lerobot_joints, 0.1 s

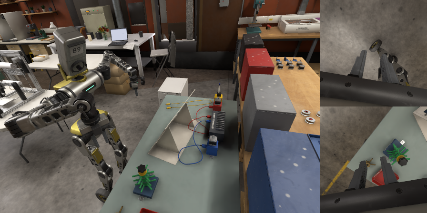R joints 121 54 -103 84 106 -103 62, 469 -333 1197, 1 0 -100, 54 84 1, 30. L joints 77 124 -102 140 77 -70 -129, 165 415 957, 0 0 -100, 54 -84 0, 30. Torso joints 484. Base. Camera 958 -686 1719, -38 73 -57, 91 39 -10
{"right_j1.pos": 121.0, "right_j2.pos": 54.2, "right_j3.pos": -103.5, "right_j4.pos": 83.5, "right_j5.pos": 106.5, "right_j6.pos": -103.5, "right_j7.pos": 62.0, "right_grip.pos": 27, "left_j1.pos": 77.1, "left_j2.pos": 124.1, "left_j3.pos": -101.5, "left_j4.pos": 140.4, "left_j5.pos": 77.1, "left_j6.pos": -70.3, "left_j7.pos": -129.4, "left_grip.pos": 27, "t1.pos": 483.7, "forward.pos": 0.0, "left.pos": 0.0, "turn_left.pos": 0.0}

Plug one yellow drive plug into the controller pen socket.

{"right_j1.pos": 121.0, "right_j2.pos": 54.0, "right_j3.pos": -103.5, "right_j4.pos": 83.6, "right_j5.pos": 106.5, "right_j6.pos": -103.5, "right_j7.pos": 62.2, "right_grip.pos": 27, "left_j1.pos": 77.1, "left_j2.pos": 124.1, "left_j3.pos": -101.6, "left_j4.pos": 140.4, "left_j5.pos": 77.1, "left_j6.pos": -70.2, "left_j7.pos": -129.5, "left_grip.pos": 27, "t1.pos": 483.7, "forward.pos": -0.2, "left.pos": -1.1, "turn_left.pos": -3.9}
